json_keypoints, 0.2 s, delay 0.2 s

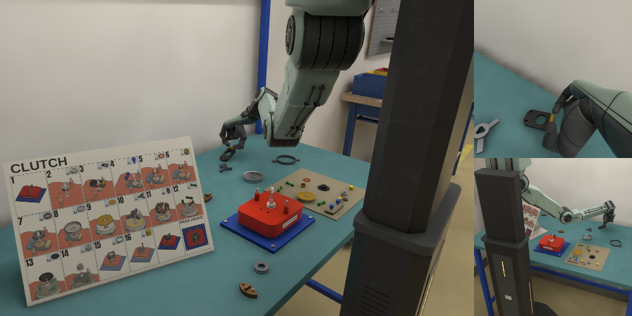R 641 -452 42, 4 12 -99, 99 -12 3, 11, tips 22 35 129, 24 76 131, 8 54 76, -14 51 68. Base. Camera -211 635 587, 56 -73 -39, -79 -61 3
{"arm": {"points": [636.2, -466.0, 161.4, 625.5, -450.3, 41.9, 656.5, -453.9, 42.7], "thumb": [22.4, 34.5, 129.0], "index": [23.8, 75.7, 130.8], "middle": [8.3, 54.1, 75.9], "ring": [-13.5, 51.3, 67.6]}, "base": [0.0, 0.0, 0.000]}

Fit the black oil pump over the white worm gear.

{"arm": {"points": [633.2, -466.0, 163.5, 628.6, -451.0, 44.2, 648.4, -453.3, 44.8], "thumb": [23.3, 43.2, 125.1], "index": [25.6, 66.2, 125.8], "middle": [8.3, 53.3, 76.5], "ring": [-13.5, 51.3, 67.5]}, "base": [-75.7, 0.0, 0.000]}
